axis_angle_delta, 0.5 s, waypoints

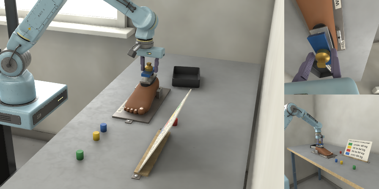R 591 97 126, 0 1 -100, -100 1 0, 44. Camera 1025 -1303 667, -27 87 -41, 95 31 2

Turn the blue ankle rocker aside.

position: 0.3 0.0 -0.4; rotation: 0.08 0.07 -0.99 0.4; gripper: 2.9
